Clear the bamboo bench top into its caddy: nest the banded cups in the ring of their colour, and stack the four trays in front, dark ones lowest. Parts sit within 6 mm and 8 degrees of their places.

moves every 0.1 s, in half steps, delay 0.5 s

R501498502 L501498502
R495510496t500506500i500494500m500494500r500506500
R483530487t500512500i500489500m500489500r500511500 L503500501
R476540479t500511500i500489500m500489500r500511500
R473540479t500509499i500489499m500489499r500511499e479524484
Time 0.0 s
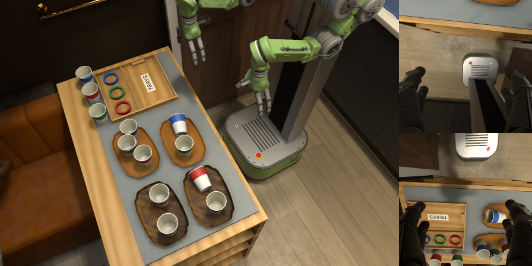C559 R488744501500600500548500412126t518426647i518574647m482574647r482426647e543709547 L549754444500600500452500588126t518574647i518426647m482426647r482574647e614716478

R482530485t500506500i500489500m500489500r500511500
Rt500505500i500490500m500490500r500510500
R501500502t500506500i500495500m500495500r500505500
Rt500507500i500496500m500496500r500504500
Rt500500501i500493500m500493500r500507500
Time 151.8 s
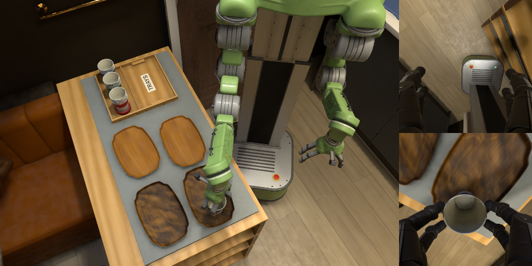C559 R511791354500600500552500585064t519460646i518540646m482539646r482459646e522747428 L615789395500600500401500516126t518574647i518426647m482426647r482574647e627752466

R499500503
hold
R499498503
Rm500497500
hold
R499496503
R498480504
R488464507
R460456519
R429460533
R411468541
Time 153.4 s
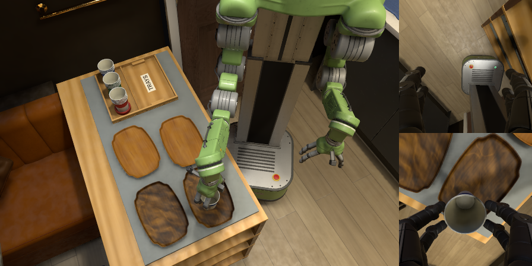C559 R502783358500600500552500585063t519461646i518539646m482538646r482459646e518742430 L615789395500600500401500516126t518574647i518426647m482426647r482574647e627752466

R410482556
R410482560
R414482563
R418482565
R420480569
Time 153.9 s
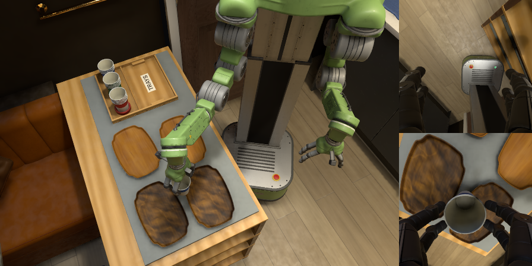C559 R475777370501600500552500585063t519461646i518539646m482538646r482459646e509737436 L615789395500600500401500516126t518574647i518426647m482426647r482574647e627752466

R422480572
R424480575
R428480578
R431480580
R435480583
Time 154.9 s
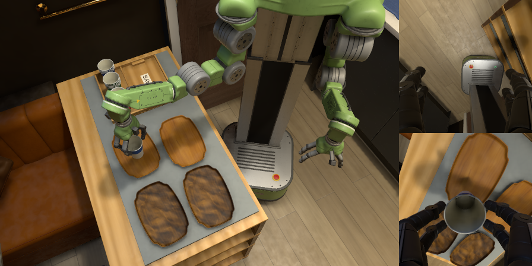C559 R430768407501600500552500585063t519461646i518539646m482538646r482460646e491727448 L614789395500600500401500516126t518574647i518426647m482426647r482574647e627752466

R455480596e471488533
R460480598
R464482600
R468480603
R470480602e472488540
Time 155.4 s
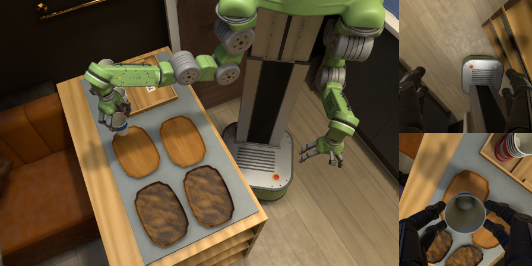C559 R414763431501600500552500585063t519461646i518539646m482538646r482460646e483723457 L614789395500600500401500516126t518574647i518426647m482426647r482574647e627752466

R471480603e472488542
R471482603e470484543
R472482602e468486544
R473482604e468486547
R472480602e466480548
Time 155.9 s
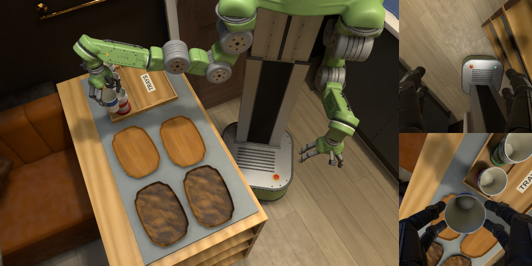C559 R402759458501600499552500585063t519461646i518539646m482538646r482460646e475718467 L614789395500600500401500516126t518574647i518426647m482426647r482574647e627752466

R472482602
R473486604
R473492604
R473508600
R474526590
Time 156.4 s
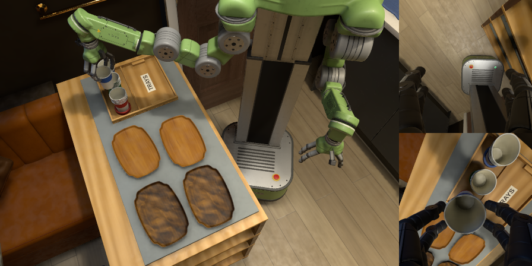C559 R394754486501600499552500585062t519461646i518539646m482538646r482460646e467714480 L614789395500600500401500516126t518574647i518426647m482426647r482574647e627752466

R483540561
R492544530
R498528508
hold
R502498496
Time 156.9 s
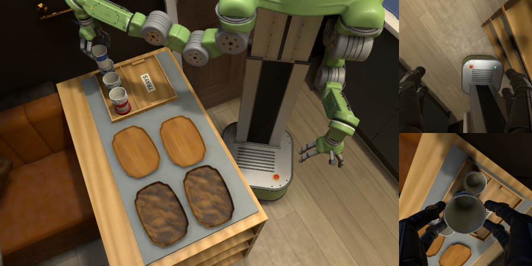C559 R386752514501600499552500585062t519461646i518539646m482538646r482460646e457707494 L614789395500600500401500516126t518574647i518426647m482426647r482574647e627752466

hold
R502502499
R503518501
R503540498
R503564498
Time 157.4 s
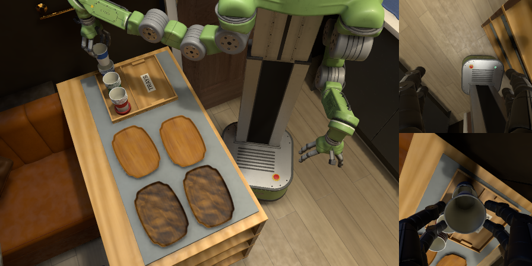C559 R383760523501600500552500585062t519461646i518539646m482538646r482460646e455710499 L614789395500600500401500516126t518574647i518426647m482426647r482574647e627752466

R503576498
R503570498
R503552501
R503538501
R502526499t500501500m500499500
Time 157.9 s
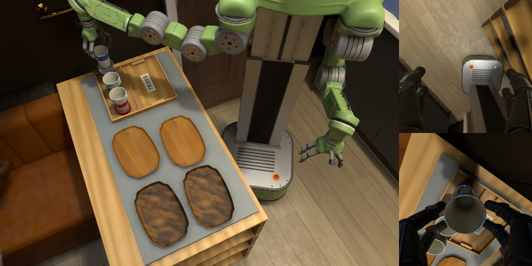C559 R383765523500600500552500585062t519461646i518539646m482538646r482460646e455714498 L614789395500600500401500516126t518574647i518426647m482426647r482574647e627752466

R503512498t500501500i500499500r500501500
Rt500499500i500501500m500501500r500499500
Rt500498500i500502500r500498500
Rt500497500i500503500m500502500r500497500
Rt500497500i500503500m500503500r500497500
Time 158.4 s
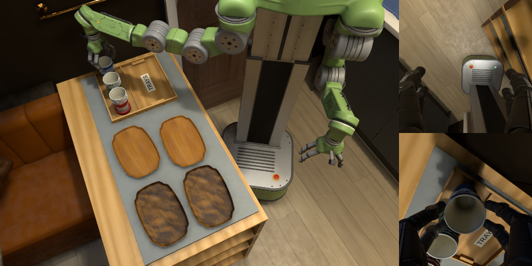C559 R383782523501600500552500585062t519461646i518539646m482538646r482460646e456724498 L614789395500600500401500516126t518574647i518426647m482426647r482574647e627752466

Rt500495500i500506500m500507500r500494500
Rt500495500m500507500r500496500
Ri500504500
hold
hold
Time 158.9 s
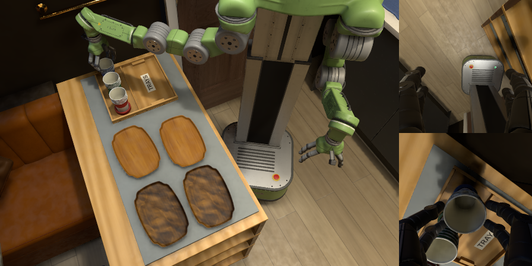C559 R383783522500600500552500585067t519458646i518541646m482539646r482457646e456725498 L614789395500600500401500516126t518574647i518426647m482426647r482574647e627752466

hold
hold
hold
R503498498
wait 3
R506476494
R511456484501502502500t500504500i500497500m500497500r500503500
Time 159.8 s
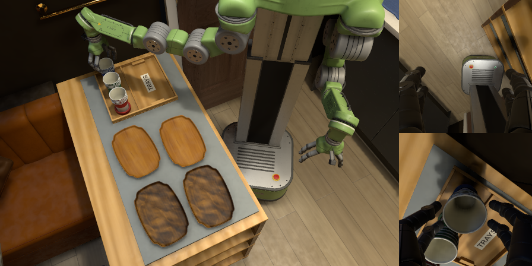C559 R383783522500600500552500585077t519453646i518546646m482546646r482453646e456725498 L614789395500600500401500516126t518574647i518426647m482426647r482574647e627752466

R528458453498504504500t500509500i500491500m500491500r500509500
R545474422496504505500t500512500i500488500m500488500r500512500
R552486407496504505500t500512500i500488500m500488500r500512500
R553492401495506503500t500512500i500488500m500488500r500512500
R554498403495506503500t500512500i500488500m500488500r500512500
R552502404495506503500t500512500i500488500m500488500r500512500
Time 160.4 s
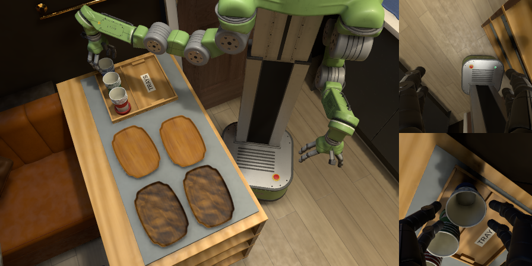C559 R384779521500600500553500585076t519454646i518546646m482546646r482454646e458725497 L614789395500600500401500516126t518574647i518426647m482426647r482574647e627752466

R552502404494506501500t500512500i500488500m500488500r500512500
R552502404494506501500t500505500i500494500m500490500r500510500e554518461
R553502406495506503500t500504500i500495500m500495500r500505500e556514465
R555502405495506503500r500501500e557514466
R555502405493506504500t500503499i500496499m500498499r500502499e553520471
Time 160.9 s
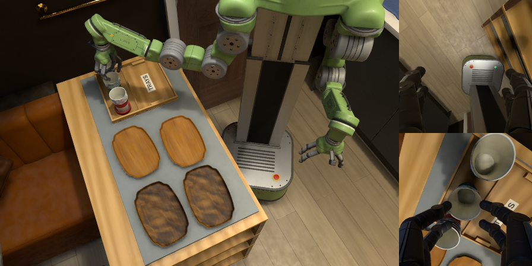C559 R397775497494600497557506582041t519472647i518529647m482529646r482471646e473736485 L614789395500600500401500516126t518574647i518426647m482426647r482574647e627752466

R555502405493504504500t500501500i500499500m500499500r500501500e549522473
R556502406495504503500t500502499i500497499m500497499r500503499
R557502408495506503500t500500501i500499501m500500501r500501501
R557502408495506503500t500502499i500497499m500498499r500502499
R559502407492506502500t500499501i500500501m500501501r500500501
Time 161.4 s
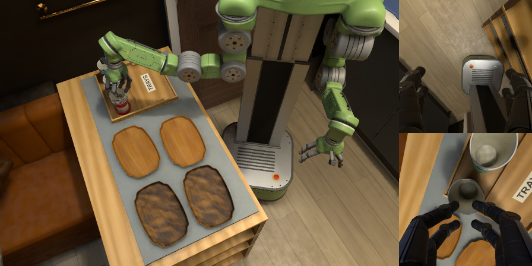C559 R411775471489599494561511578019t519483647i518518647m482517646r482483646e489742474 L614789395500600500401500516126t518574647i518426647m482426647r482574647e627752466

R558500410492506502500t500499500
R558502410495504503500r500499501e536512486
R558502410495504503500e534510487
R561500410493506504500
R562500412493506504500
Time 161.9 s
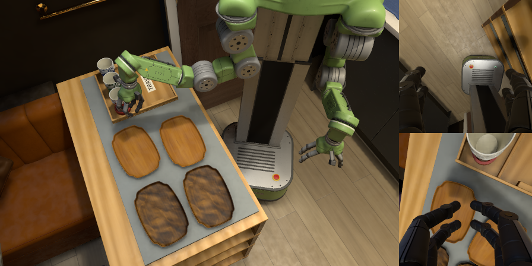C559 R425776446484598490564518575014t519485646i518515646m482516646r482485646e502749468 L614789395500600500401500516126t518574647i518426647m482426647r482574647e627752466

R562500412493504504500
R562502412493504504500
R563502414495504503500
R563500414494506501500
R563500414492506502500
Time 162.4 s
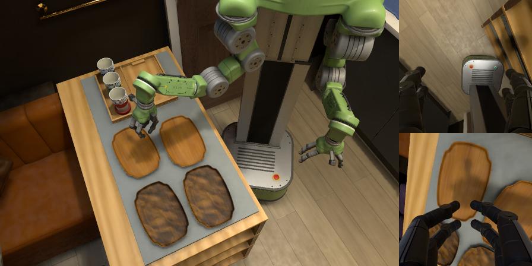C559 R441776420480597486567524570016t519484646i518516647m482516647r482484647e511753464 L614789395500600500401500516126t518574647i518426647m482426647r482574647e627752466

R564500416493504504500
R565500417493504504500
R565500417493504504500
R565500417493504504500
R567500416492504502500
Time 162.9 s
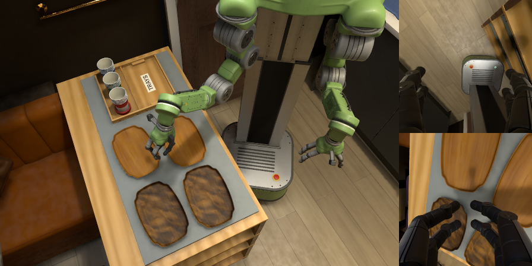C559 R458777396475595483570530565016t519484646i518516647m482516647r482484647e515757458 L614789395500600500401500516126t518574647i518426647m482426647r482574647e627752466

R568498418492504502500
R567500421493504504500
R566500424493504504500
R554498438494504501500
R536498458496502500500
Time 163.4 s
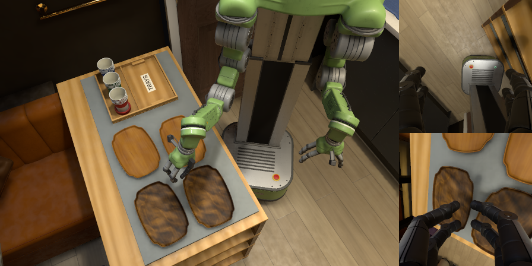C559 R475777373470593479571536560016t519484646i518516647m482516647r482484647e518758447 L615789395500600500401500516126t518574647i518426647m482426647r482574647e627752466

R518500480
R504498495498500501500
hold
hold
hold
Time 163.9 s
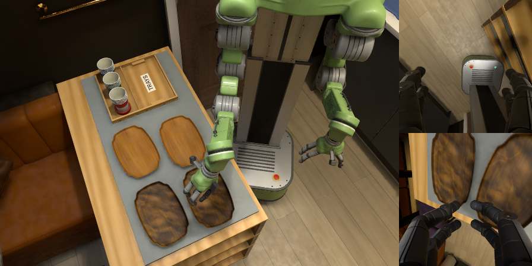C559 R493777351466591476573541555016t519484646i518516647m482516647r482484647e523757434 L615789395500600500401500516126t518574647i518426647m482426647r482574647e627752466

hold
R499500503
R498500504
hold
hold
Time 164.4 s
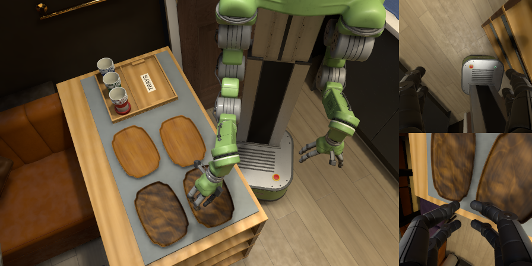C559 R495777348466591475572542554016t519484646i518516647m482516647r482484647e524756432 L615789395500600500401500516126t518574647i518426647m482426647r482574647e627752466

hold
B499503498
B497511493
R502498503 B494522486
B491534479
B489544473
B487552468
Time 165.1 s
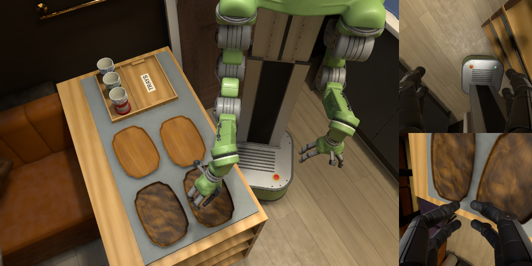C559 R495778349466591475572542554016t519484646i518516647m482516647r482484647e524756432 L615789395500600500401500516126t518574647i518426647m482426647r482574647e627752466

B486557464
B485561462
B485561462
B486558463
B487553465
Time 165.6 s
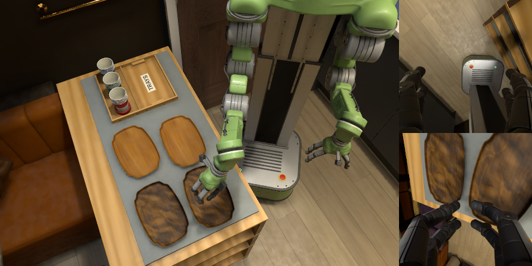C559 R500778356465591477576542550016t519484646i518516647m482516647r482484647e535756437 L623789394500600500402500522126t518574647i518426647m482426647r482574647e640752465

B488547470
B490539475
B493529482
B495517489
hold
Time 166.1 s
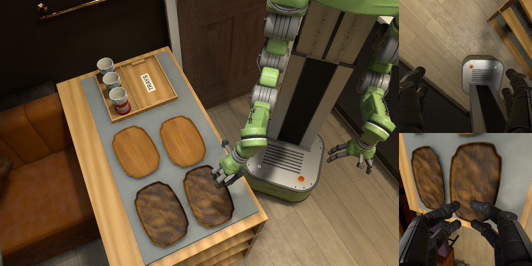C559 R517777369461591483582542539016t519484646i518516647m482516647r482484647e561756445 L643789391500600500406500535126t518574647i518426647m482426647r482574647e670752458

hold
hold
hold
hold
hold
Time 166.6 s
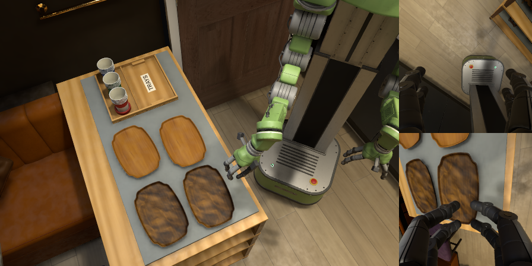C559 R527777376460591486585543532016t519484646i518516647m482516647r482484647e578756448 L655789387499600500410499543126t518574647i518426647m482426647r482574647e687752452

hold
hold
hold
hold
R501504502 L501504502
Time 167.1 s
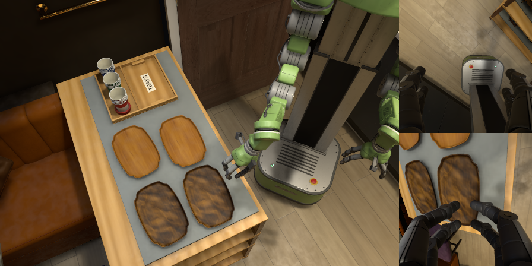C559 R526778377460591486585542532016t519484646i518516647m482516647r482484647e577756449 L654789387500600500410500543126t518574647i518426647m482426647r482574647e687752452

R501516502e500518500 L501518502e500518500
R501532502e500534500 L501532502e500534500
R501544502e500544500 L501546502e500546500
R501550502e501546502 L501550502e500550500
R501548502e500546500 L501548502e500548500
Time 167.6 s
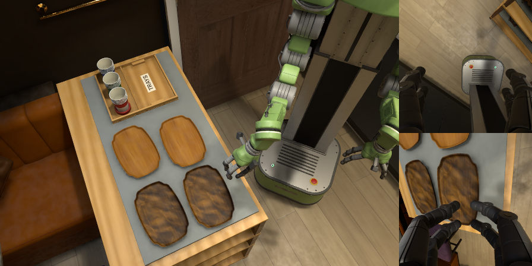C559 R526778377460591486585542532016t519484646i518516647m482516647r482484647e578756449 L654789387500600500410500543126t518574647i518426647m482426647r482574647e687752452

R501542502e499544498 L501542502e499544498
R501542502e499544498 L501544502e499544498
R501542502e499544498 L501544502e499544498
R501540502e499544498 L501540502e499542498
R501532502e498540497 L501532502e499536498
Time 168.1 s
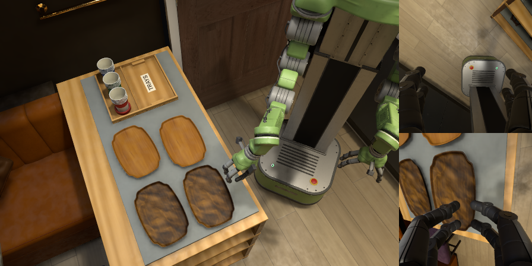C559 R526788377460591486585542532016t519484646i518516647m482516647r482484647e578765449 L654799387500600500410500543126t518574647i518426647m482426647r482574647e687762452

R501518502e498526497 L500520500e499524498
hold
hold
hold
hold
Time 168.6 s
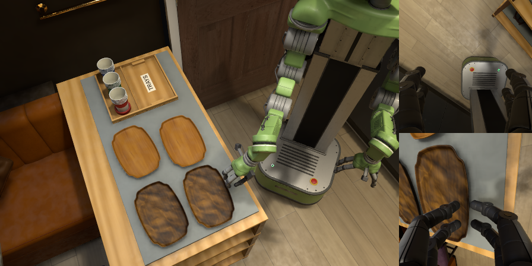C559 R526800377460591486585542532016t519484646i518516647m482516647r482484647e578778449 L655811387500600500410500543126t518574647i518426647m482426647r482574647e687774452

R496514493500502500500
R489528486
R488530488497502499500
R490528494
R490522499
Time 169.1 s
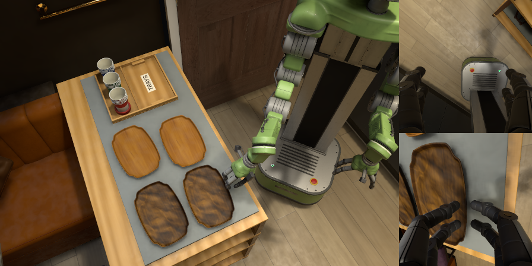C559 R526802377460591486585542532016t519484646i518516647m482516647r482484647e578781449 L654813387500600500410500543126t518574647i518426647m482426647r482574647e687777452

R493516500
R496508500
Ri500501500
hold
Rt500502500i500497500m500497500r500503500
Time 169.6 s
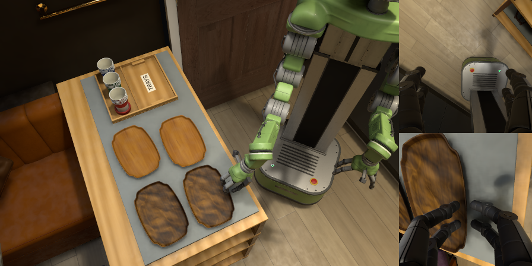C559 R524808374460591486586542530016t519484646i518516647m482516647r482484647e577783448 L654813387500600500410500543126t518574647i518426647m482426647r482574647e687777452

Rt500505500i500495500m500495500r500505500
Rr500506500
Rt500505500i500496500m500496500r500506500
R501502502t500505500i500496500m500496500r500506500
Rt500505500i500496500m500496500r500506499
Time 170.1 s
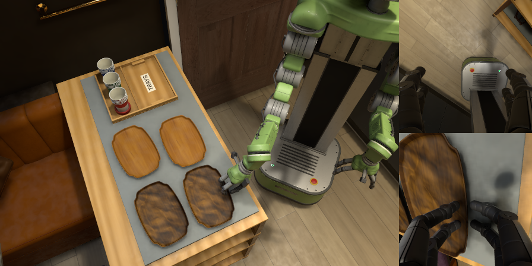C559 R523810374460591485586542530015t519484646i518515646m482516646r482484647e576783448 L655813387500600500410500543126t518574647i518426647m482426647r482574647e687777452

Rt500505500i500496500m500496500
Rt500504498i500493497m500493497r500509496
Rt500515492i500478488m500478488r500523487
Rt500524484i500466476m500466476r500535475
Rt500526483i500463473m500463473r500538472
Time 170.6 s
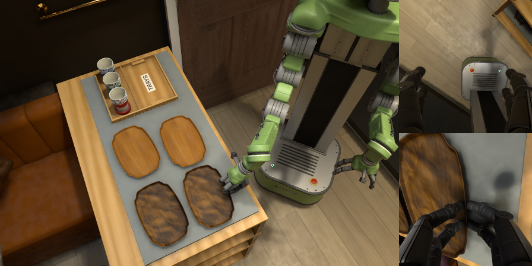C559 R523811374460591486586542530002t519492647i518509646m482510646r482492647e576784448 L654813387500600500410500543126t518574647i518426647m482426647r482574647e687777452

Rr500537474
Rt500524484r500536475
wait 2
R501480502
R499458503
R497432507
R493418516501500502500
R481428546i500465475m500465476
R466450576499500503500
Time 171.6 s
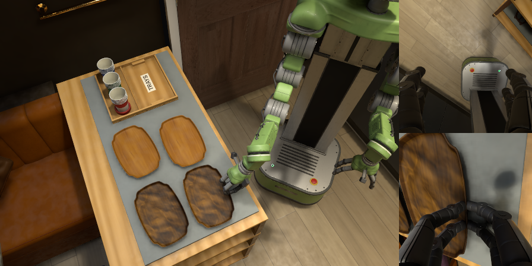C559 R523811374460590485585543530000t518495645i518507646m482507646r482495645e577784448 L654813387500600500410500543126t518574647i518426647m482426647r482574647e687777452

R456472594499498503500
R453486598i500466477m500466477
R454494599499500503500
R456498598500500504500 L501500502
R456500598500498504500
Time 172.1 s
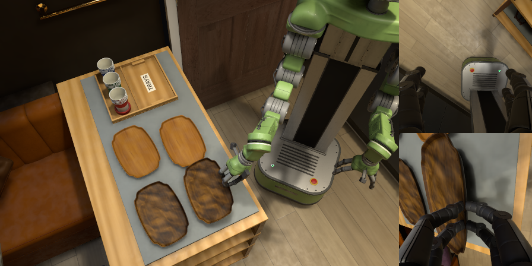C559 R521795378460591486585542530000t518494646i518506644m482506644r482494646e575778447 L654814387500600500410500543126t518574647i518426647m482426647r482574647e687777452

R454500599
R455500596499500503500
R455500596500500504500
R456502598500498504500
R458500597
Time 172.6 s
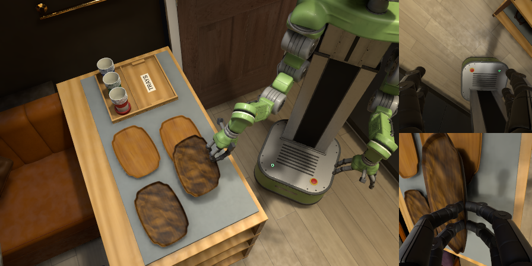C559 R508791404459590484584544531000t518494646i518506644m482506644r482494646e573781462 L654813387500600500410500543126t518574647i518426647m482426647r482574647e687777452

R457500595499500503500
R457498595500500504500t500526483i500467478m500467478r500538473
R456498598500498504500
R458498597
R457500595499500503500
